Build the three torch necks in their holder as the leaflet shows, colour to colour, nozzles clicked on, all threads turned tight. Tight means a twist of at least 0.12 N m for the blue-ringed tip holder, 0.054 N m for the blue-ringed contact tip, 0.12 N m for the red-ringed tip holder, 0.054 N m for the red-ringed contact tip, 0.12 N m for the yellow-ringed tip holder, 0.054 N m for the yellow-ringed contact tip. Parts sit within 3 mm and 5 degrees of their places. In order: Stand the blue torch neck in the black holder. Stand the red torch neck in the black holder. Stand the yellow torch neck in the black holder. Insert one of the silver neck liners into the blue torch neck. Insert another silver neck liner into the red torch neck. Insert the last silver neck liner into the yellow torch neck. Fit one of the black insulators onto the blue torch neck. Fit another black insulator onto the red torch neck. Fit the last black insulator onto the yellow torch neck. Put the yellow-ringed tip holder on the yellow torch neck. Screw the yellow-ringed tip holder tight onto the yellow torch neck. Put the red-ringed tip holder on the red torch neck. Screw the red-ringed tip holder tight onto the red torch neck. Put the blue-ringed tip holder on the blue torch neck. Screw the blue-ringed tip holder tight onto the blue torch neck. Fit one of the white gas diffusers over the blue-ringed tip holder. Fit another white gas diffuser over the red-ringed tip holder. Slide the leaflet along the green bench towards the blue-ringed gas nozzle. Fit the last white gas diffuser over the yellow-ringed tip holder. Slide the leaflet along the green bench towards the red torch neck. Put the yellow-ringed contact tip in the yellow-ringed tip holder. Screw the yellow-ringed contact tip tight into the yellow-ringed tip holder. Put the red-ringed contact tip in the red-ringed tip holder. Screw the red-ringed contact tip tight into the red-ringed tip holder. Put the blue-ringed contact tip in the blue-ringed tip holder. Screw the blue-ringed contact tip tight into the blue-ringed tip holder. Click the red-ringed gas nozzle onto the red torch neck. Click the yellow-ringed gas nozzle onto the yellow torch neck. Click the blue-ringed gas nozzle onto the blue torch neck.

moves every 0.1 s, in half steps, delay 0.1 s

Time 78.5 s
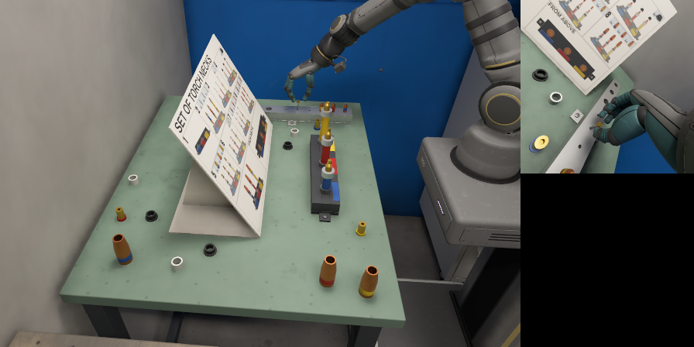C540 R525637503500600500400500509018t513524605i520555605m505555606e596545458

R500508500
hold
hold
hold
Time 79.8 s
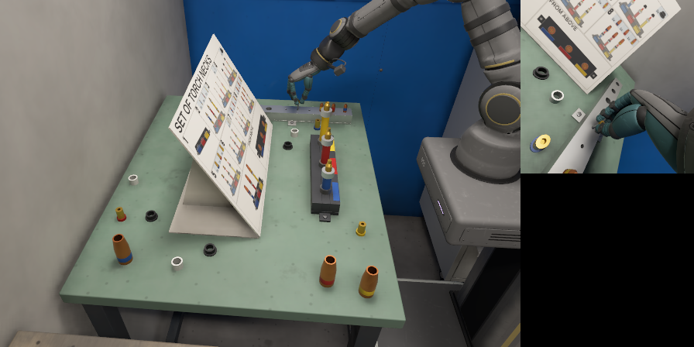C540 R525637503500600500400500509001t513531605i521545606m505545606e596545459

R500478500t500504499
R501452498
R502418492
R503392481
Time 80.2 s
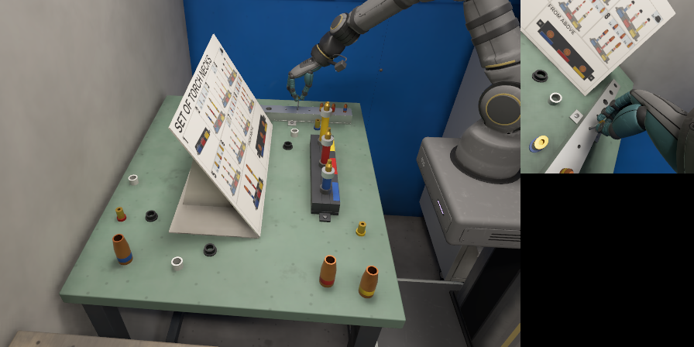C540 R525629503500600500400500509001t513533605i520547606m505546606e597543456

R510376456
R520372426
R528382399
R534394384
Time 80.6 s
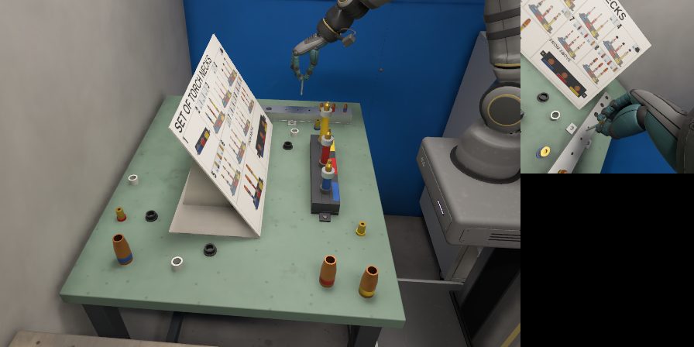C540 R528609491500600500400500509001t513533605i520547606m505546606e606534444

R534414379
R533430381
R530446391
R528460403
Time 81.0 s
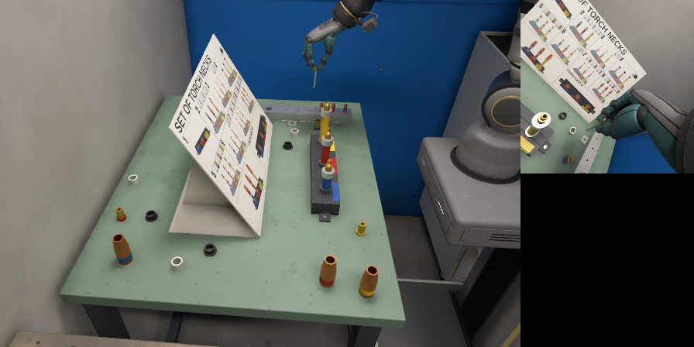C540 R533597472500600500400500509001t513533605i520547606m505546606e621530431

R522474418
R518486433
R511498454
R506508472
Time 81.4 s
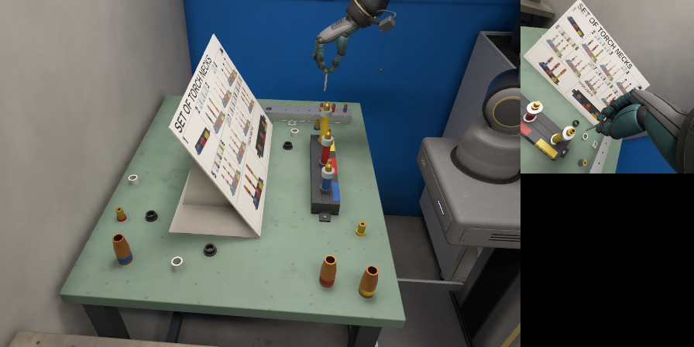C540 R537595461500600500400500509001t513533605i520547606m505546606e629531425

R502510488
hold
hold
hold
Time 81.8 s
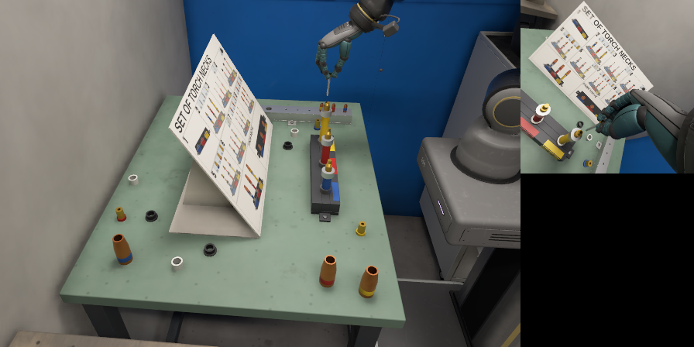C540 R537596460500600500400500509001t513533605i520547606m505546606e630531425

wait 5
R500510500
R503518499
R503524499
R501520498
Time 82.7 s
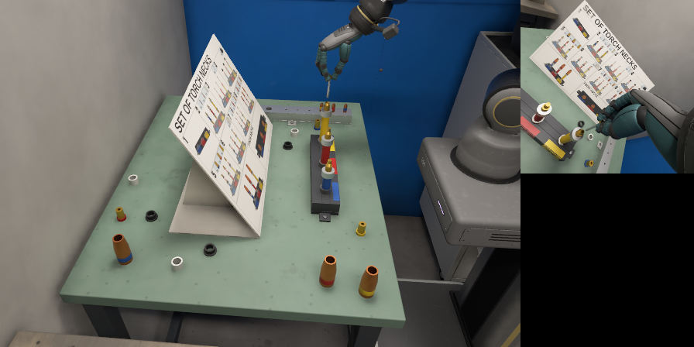C540 R537598460500600500400500509001t513533605i520547606m505546606e630531425

R498516499
R498512499
R499510502
R499510502
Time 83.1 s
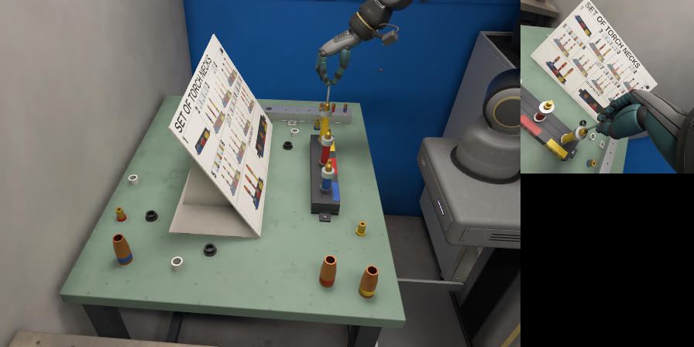C540 R537601459500600500400500509001t513533605i520547606m505546606e630531425

R499512502
R499514502
hold
hold
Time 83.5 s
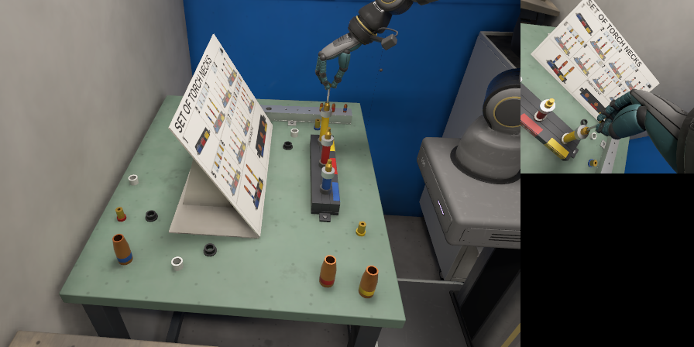C540 R537603459500600500400500509001t513533605i520547606m505546606e629530426

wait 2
R499506502
R499514502
R499528502
R499538502
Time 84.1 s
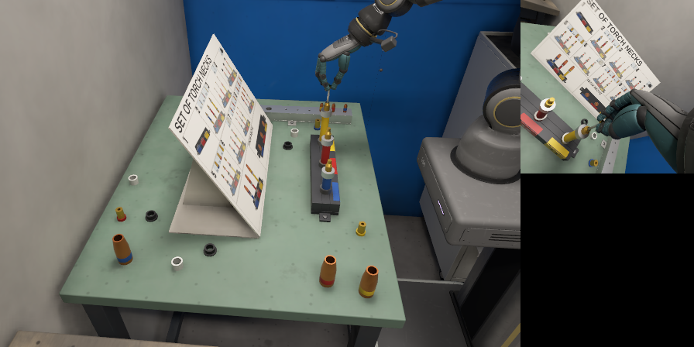C540 R537604460500600500400500509001t513533605i520547606m505546606e628530426

R499544502
R499542502
R499532502
hold
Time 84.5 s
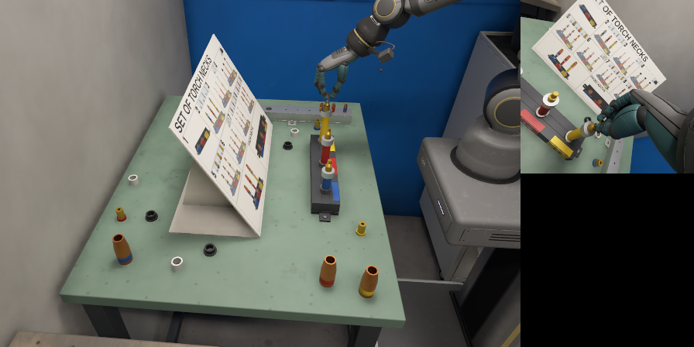C540 R537611460500600500400500509001t513533605i520547606m505546606e626530428

hold
hold
hold
Rt500501500m500499500
Rt500499500i500499500m500499500
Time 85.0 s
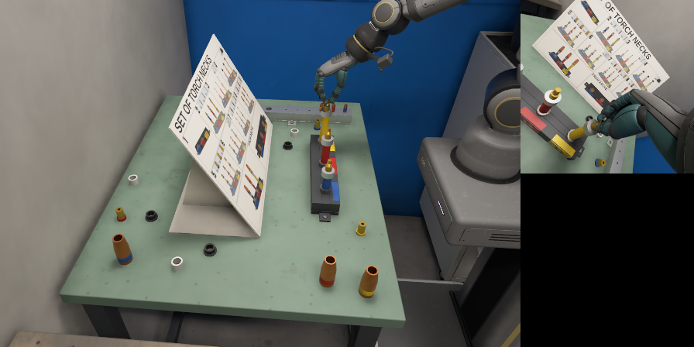C540 R537612460500600500400500509001t513532605i520547606m505546606e626530428

Ri500501500m500501500
Rt500499500i500502500m500502500
Rt500498500i500503500m500503500
Rt500497500i500504500m500504500
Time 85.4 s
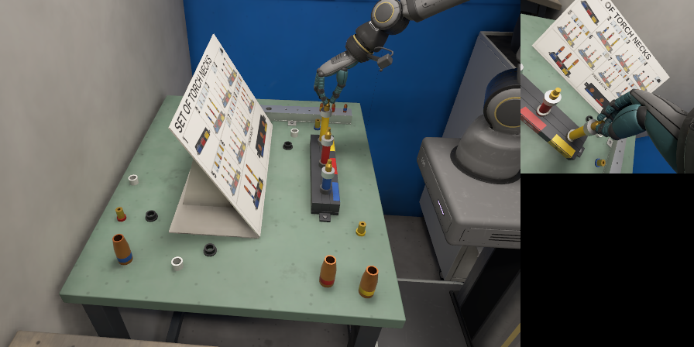C540 R537612460500600500400500509004t513531605i520548606m505547606e626530428

Rt500492500i500508500m500509500
Rt500488500i500512500m500513500
Rt500488500i500511500m500512500
hold
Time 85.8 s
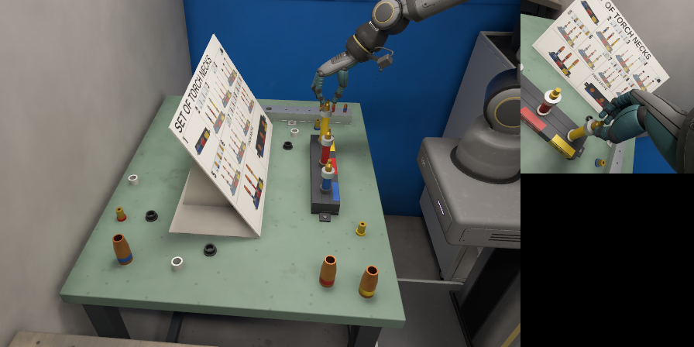C540 R537612460500600500400500509023t513522605i520558606m505558606e626530428

hold
hold
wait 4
R497490501
R497470501
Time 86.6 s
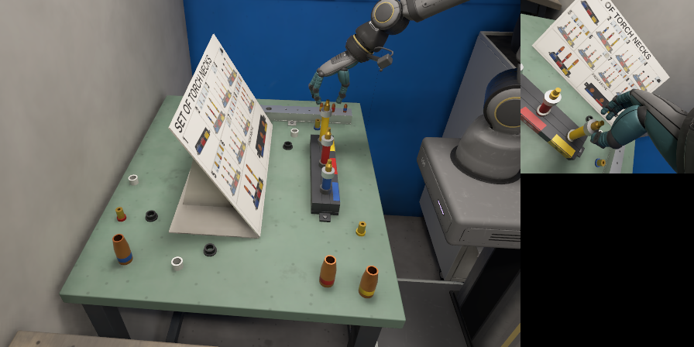C540 R537612460500600500400500509034t512516605i520563606m505563606e626530428

R486460504500488500500
R468466512500466500500
R448496520500442500500
R434534525500426500500
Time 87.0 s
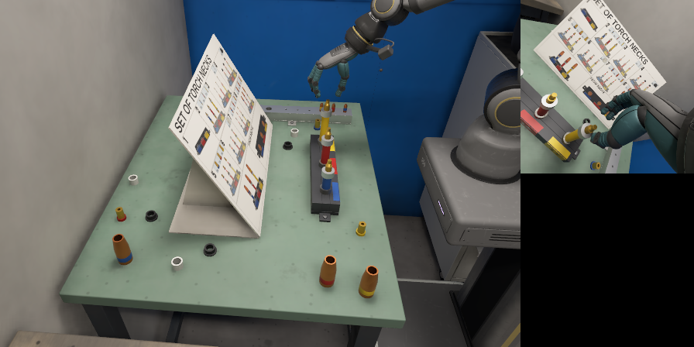C540 R534607461500600500400500494034t512516605i520563606m505563606e622530430

R430568528500418500500
R433592527500418500500
R439604524499426502500
R448606520499438502500
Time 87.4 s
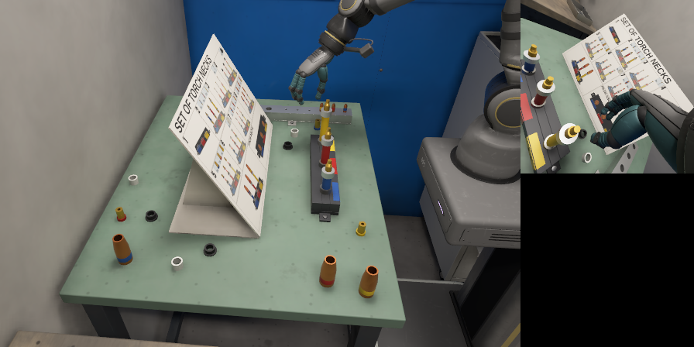C540 R524617465501600500411501455034t512516605i520563606m505563606e600536442

R459602516499452502500
R468594512501466503500
R479584509501478503500
R488570505502486501500
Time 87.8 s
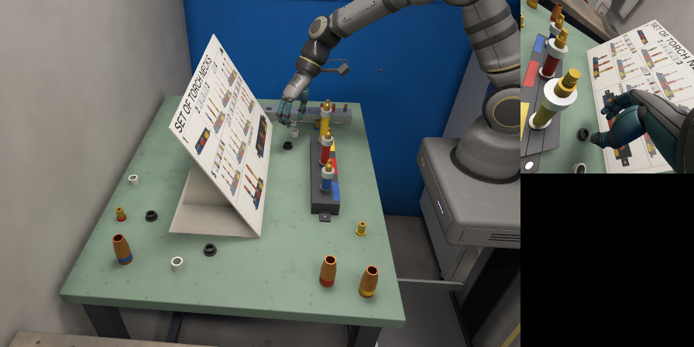C540 R516636468500600500427500432034t512516605i520563606m505563606e587546451

R494554503
R497540501
R497526501
R500514500
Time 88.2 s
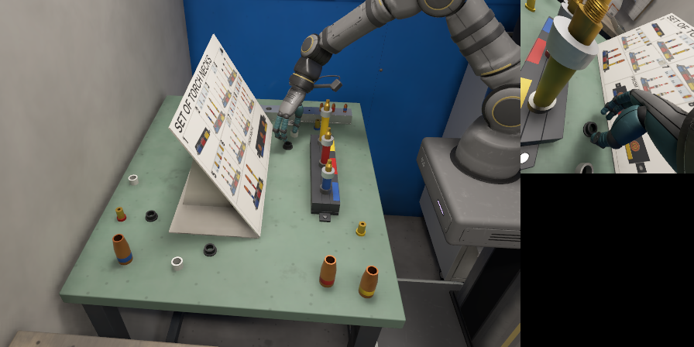C540 R516644468500600500429501429034t512516605i520563606m505563606e584550454

R500506500
hold
hold
hold
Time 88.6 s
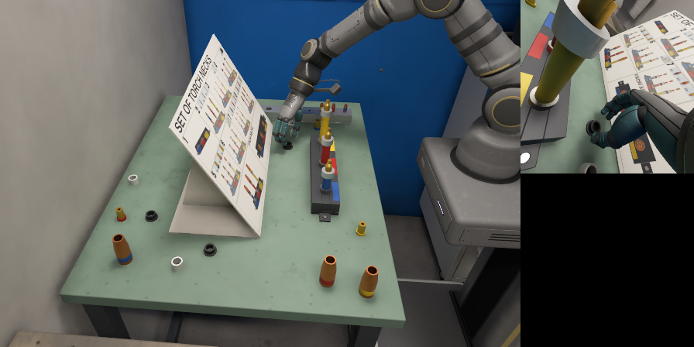C540 R516645468500600501429501429034t512516605i520563606m505563606e584551454

R499512502
R497524501497500501500
R497530501
R500524500
R500516500
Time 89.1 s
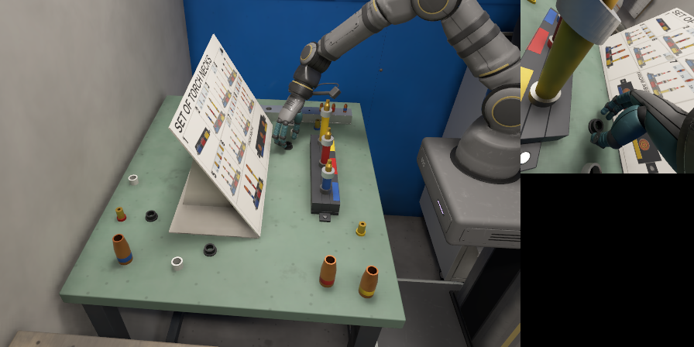C540 R515648468500600499429500429034t512516605i520563606m505563606e582553455

hold
hold
hold
hold
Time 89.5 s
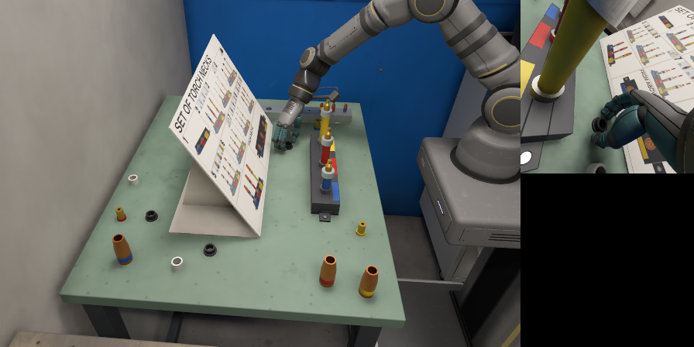C540 R515650468500600499429499429034t512516605i520563606m505563606e582553456

Rt500508499i500493499m500494499
hold
Ri500494500m500494500
Rt500504500i500496500m500495500
Rt500503500i500496500m500495500
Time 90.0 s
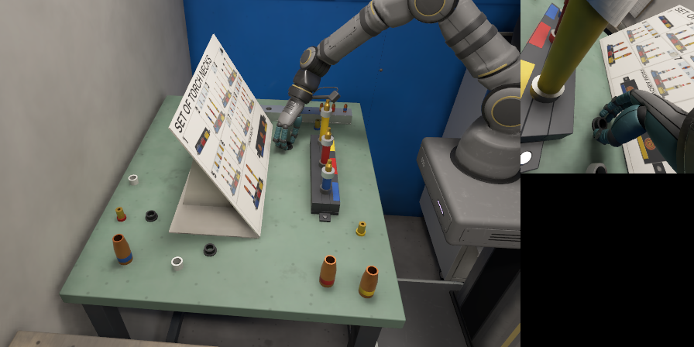C540 R515650468500600499429499429019t513524604i520556605m505556605e582553456

Ri500495500m500495500
Rt500498500i500495500m500497500
Rt500503499i499499499m500499499
Rt501508498i499499499m500498499
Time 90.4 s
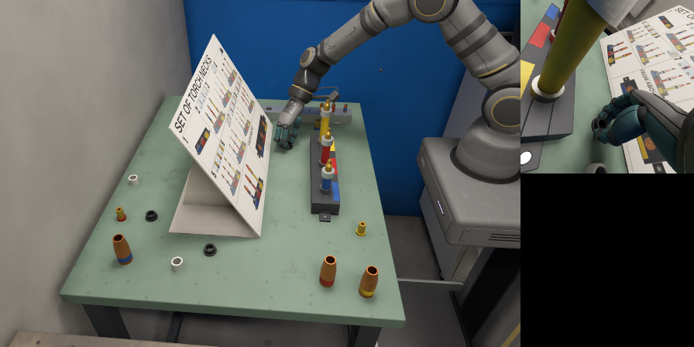C540 R515650468500600499429499429017t512523605i520552606m505553605e582553456

Rt501511498m500498499
R500488500t501509498i500497499m500497499
R501470498m500496498
R502440492500502500500t500506498i499495499
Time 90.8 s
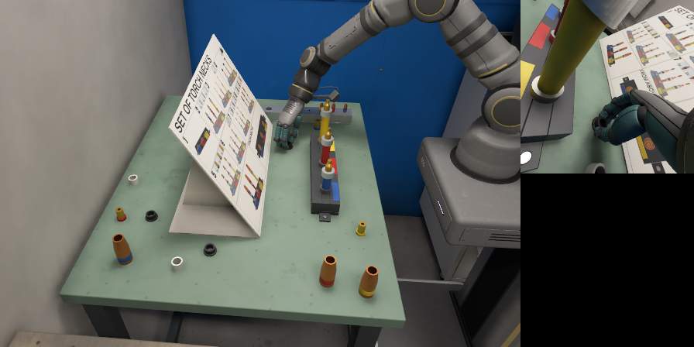C540 R515648468500600499429499429015t513526604i520554605m505553605e583552455

R507412479500504500500i499496499
R514392458501508498500
R522382435501512498500
R531384410500516500500
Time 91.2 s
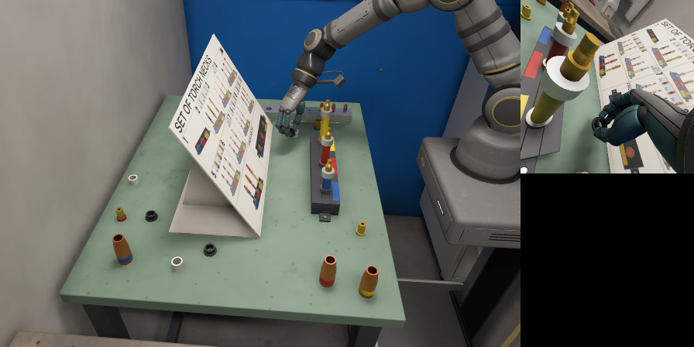C540 R517632463500600500426500432015t513525604i520553605m505553605e590543448

R536394392500520500500
R541410379500522500500
R543426371498526499500
R544444369498526499500
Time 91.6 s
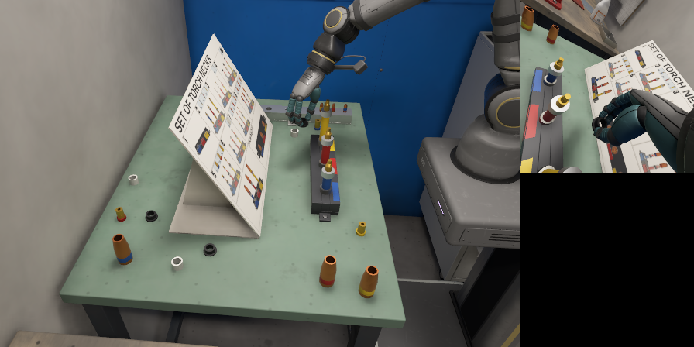C540 R524615441500600500417500444015t513525604i520553605m505553605e607533435

R541460374498524499500
R537478386500522500500
R532494399500518500500
R528510420500516500500
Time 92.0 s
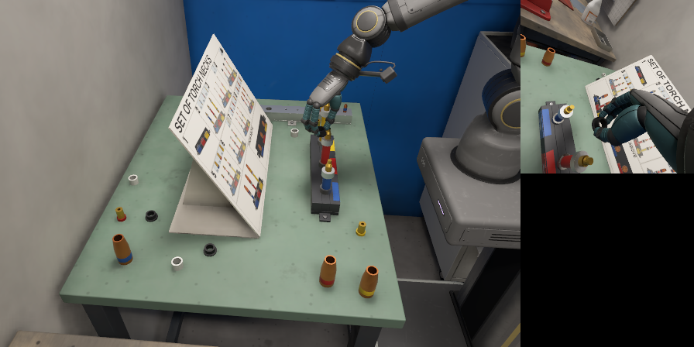C540 R531611422500600501411500454015t513525604i520553605m505553605e622530428

R519524440498510499500
R512530461498506499500
R506530481
R502524492
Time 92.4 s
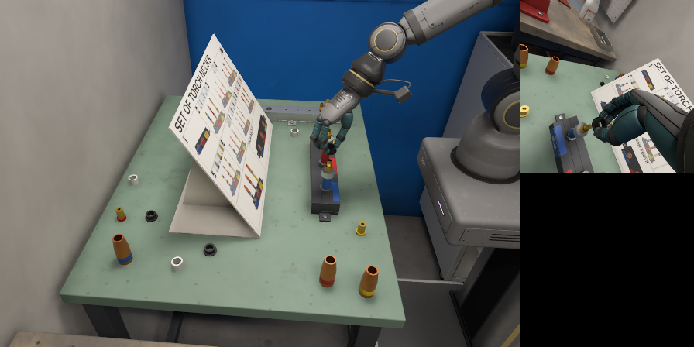C540 R533616415500600500409500458015t513525604i520553605m505553605e623530427

hold
hold
R499502502
hold
hold
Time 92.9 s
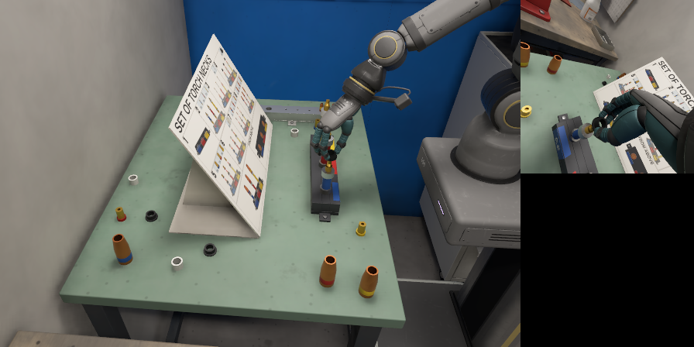C540 R533617415500600500409500458015t513525604i520553605m505553605e622530427

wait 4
R497508501507500492500
R495516497510500485500
R493520496512500477500
R490518497512500477500
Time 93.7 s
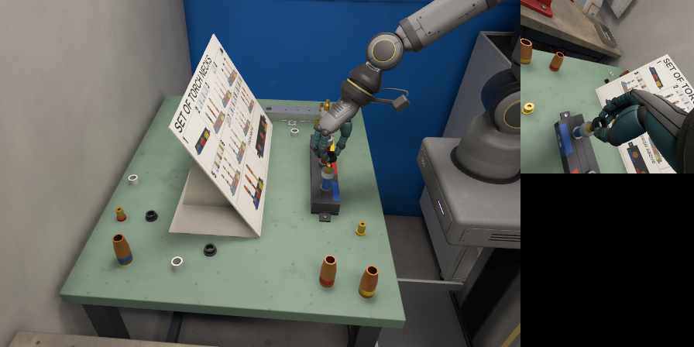C540 R533620415507600504410508458015t513525604i520553605m505553605e619530428

R491516500511500481500
R491516500507500488500
R494514499
R498512499
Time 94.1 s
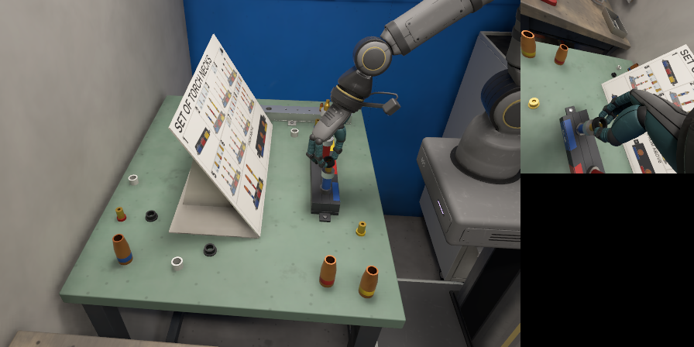C540 R532623415516598509411518458015t513525604i520553605m505553605e614531429

R502508501
R505504503
R506502506
R506500506498500504500
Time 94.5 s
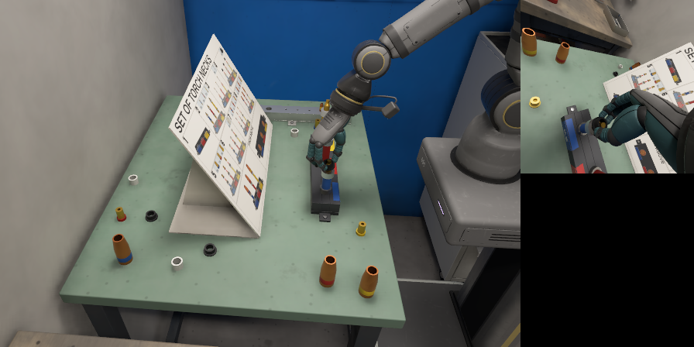C540 R532623415516598509411518458015t513525604i520553605m505553605e613531429

R507502504495500509500
R507502504491500516500
R507504504490500522500
R504506505488500526500
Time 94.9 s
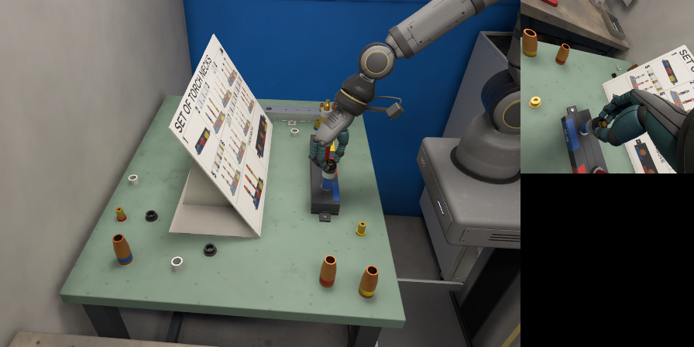C540 R533624415508600505410510458015t513525604i520553605m505553605e617531428

R502508505490500522500
R498508504493502517500t499507498m500498500
R496508503
R497510501498500504500
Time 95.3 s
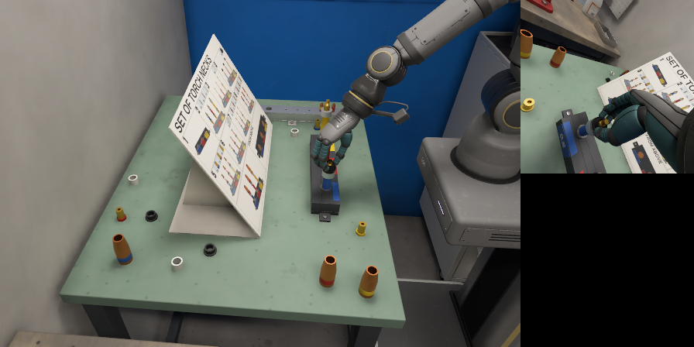C540 R533625415497600501409498458015t512526604i520553605m505553605e619530428

hold
hold
hold
R499502502
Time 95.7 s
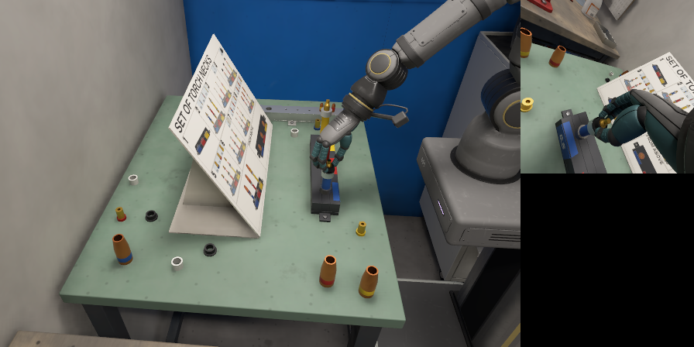C540 R533626415497600500409498458015t512526604i520553605m505553605e618530428

hold
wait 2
Rt501503499i500498499m500498499
Rt500501500i500499500m500499500
Rt500499500i500501500m500501500
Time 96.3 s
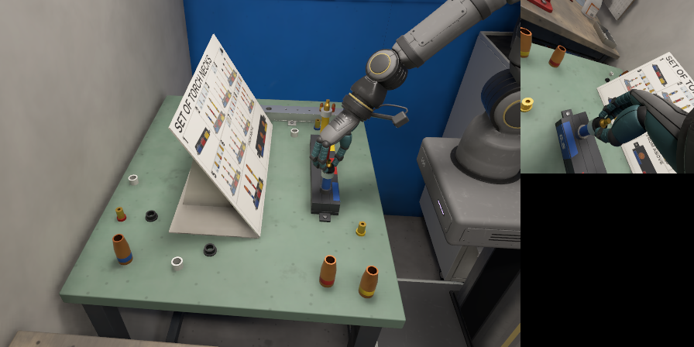C540 R533626415497600500409498458016t512525604i520553605m505553605e618531428

Rt500499500i500502500m500502500
Rt500498500i500503500m500503500
Rt500497500i500503500m500504500
Rt500493500i500507500m500508500
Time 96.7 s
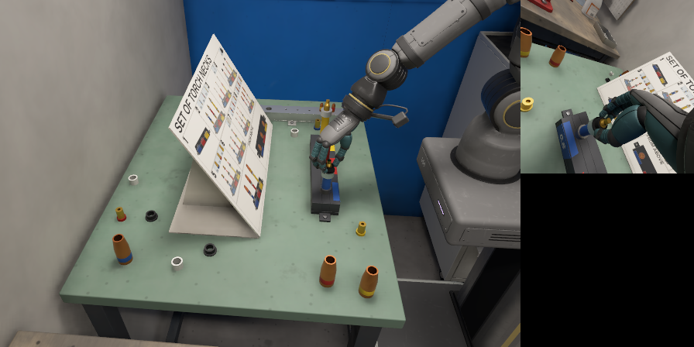C540 R533626415497600500409498458020t512523604i520556605m505556605e618531428

Rt501494500
hold
hold
R498486499
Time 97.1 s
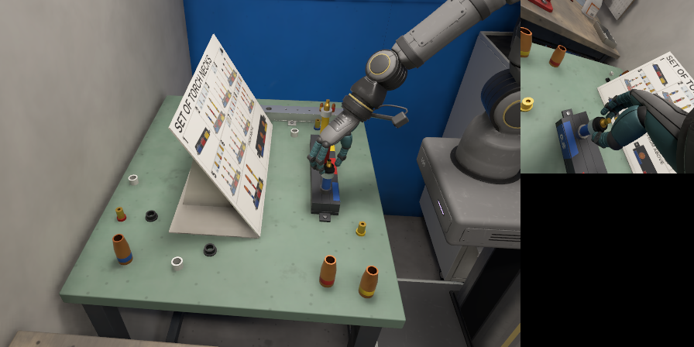C540 R533626415497600500409498458033t512517604i520562605m506563605e617531428

R498464499
R498430499t500499500
R499396502
R499366502
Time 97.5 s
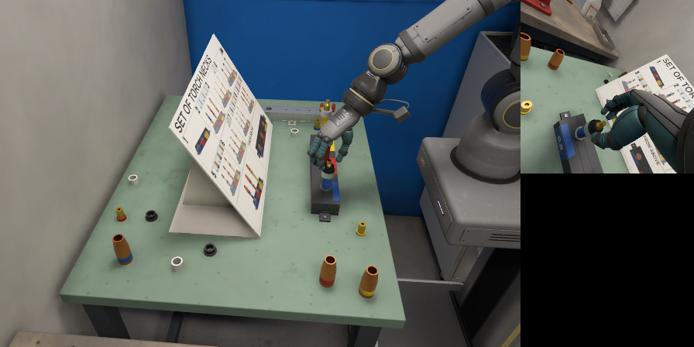C540 R533619415497600500409497458033t512517604i520562605m506563605e624530427

R499346502
R495336502e548504474
R485330499
R468336487
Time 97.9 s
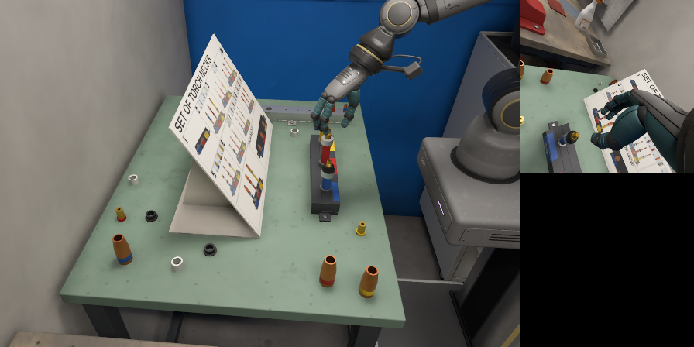C540 R532591415497600500409497458034t512516604i520562605m506563605e633531423

R446346470
R422376446499502497500
R401414419499508497500
R389466399498520499500
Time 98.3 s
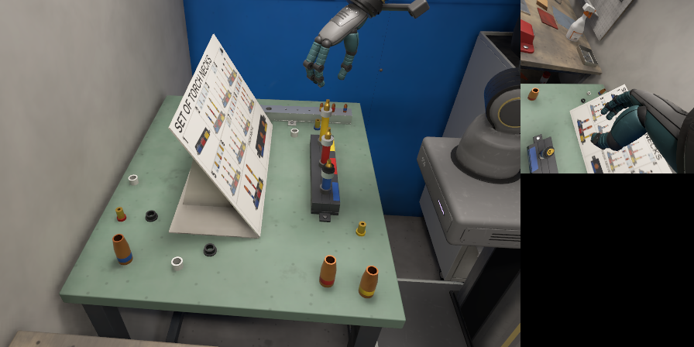C540 R522569408499600501409499459034t512516604i520562605m506563605e622530426

R387512386497532501500
R389552390497542501500
R393582396499550502500
R397606412499556502500
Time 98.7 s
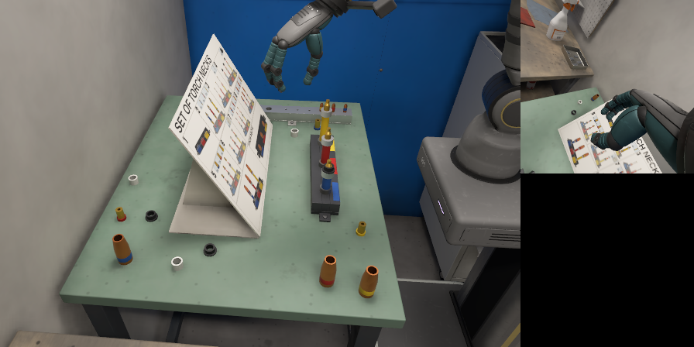C540 R506571392500600501403500476034t512516604i520562605m506563605e601534428

R403622427499560502500
R407634445499560502500
R412644461499556502500
R419652477501552503500
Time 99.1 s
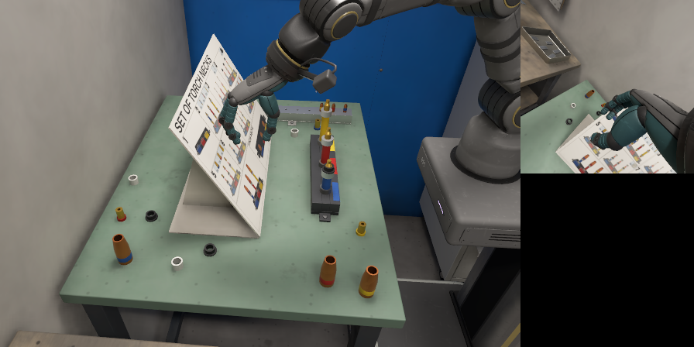C540 R488593380501600500401501513034t512516604i520562605m506563605e582546418

R427658488501546503500
R436658497501538503500
R448654504499530502500
R459642508500520500500
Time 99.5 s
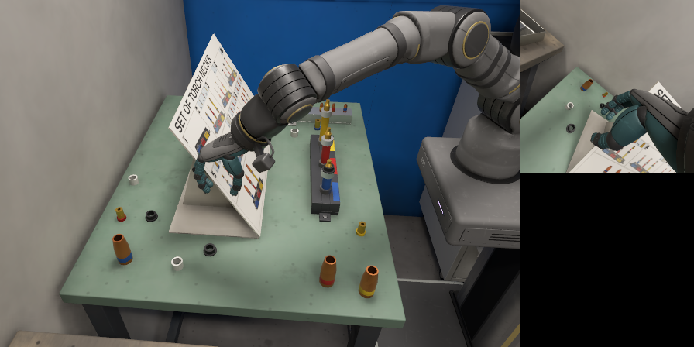C540 R477615379500600500406500535034t512516604i520562605m506563605e571563409

R471626507500512500500
R480608507
R488588505
R495568504499502502500
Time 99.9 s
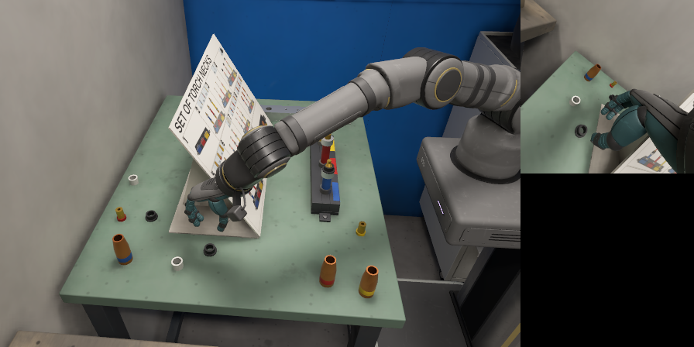C540 R472638380501600500409501542034t512516604i520562605m506563605e566575406

R499550502
R499532502
R499518502
hold
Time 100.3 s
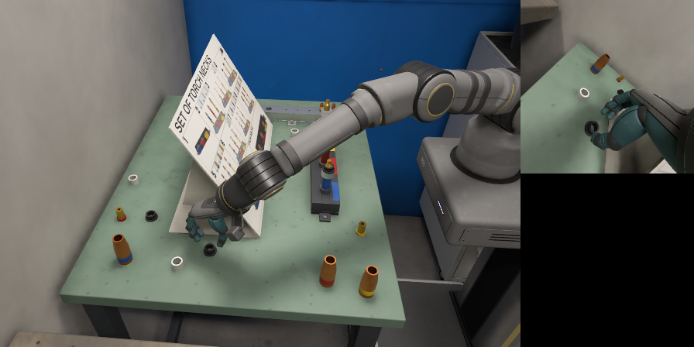C540 R472644380500600500410500543034t512516604i520562605m506563605e565578405

hold
hold
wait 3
R503498504
hold
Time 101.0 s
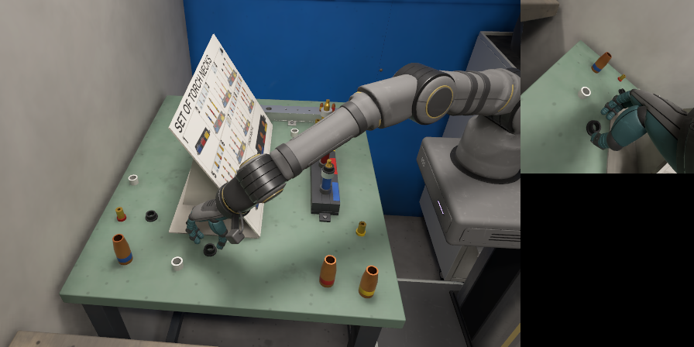C540 R472645380500600500410500543034t512516604i520562605m506563605e565579405

hold
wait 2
R499510502
R501520503
R500526504
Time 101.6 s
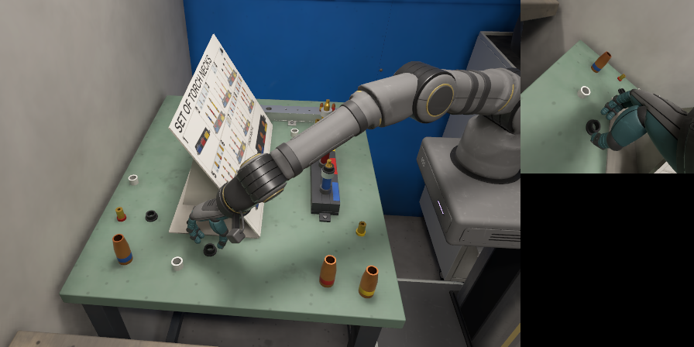C540 R472646380500600500410500543034t512516604i520562605m506563605e565579405

R501522503
R499514502
hold
hold
